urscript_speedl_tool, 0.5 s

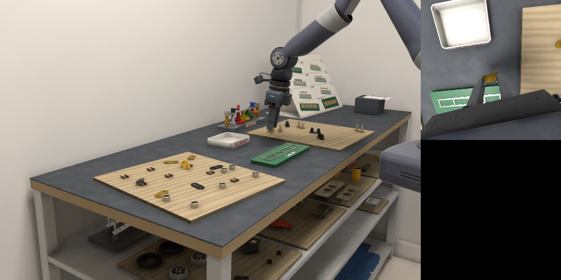R 209 304 1378, -12 99 6, 44 0 90, 31. Base. Camera 381, 0 25 97, 100 -1 0

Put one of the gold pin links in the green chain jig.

speedl(in_tool([-0.078, -0.225, -0.010, -0.06, 0.22, 0.23]), a=5)
rq_move(255)
set_base([0.000, 0.000, 0.000])
